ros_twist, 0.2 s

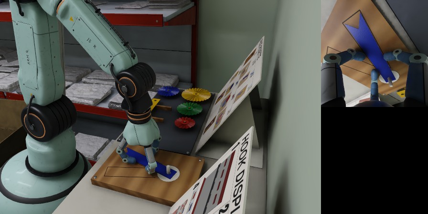R 250 -112 16, 0 0 -100, 100 -9 0, 47, tips 0 -31 132, 27 15 133, -27 16 133. Camera 319 -653 498, -2 87 -49, 100 0 -5

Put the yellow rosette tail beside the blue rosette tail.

twist: {linear: {x: -0.001, y: 0.016, z: 0.068}, angular: {x: 0.00, y: 0.00, z: 0.58}}
gripper: {position: 0.048}
thumb: {thumb_x: 0.000, thumb_y: -0.005, thumb_z: 0.005}
index: {index_x: 0.000, index_y: 0.000, index_z: 0.000}
middle: {middle_x: 0.000, middle_y: 0.000, middle_z: 0.000}
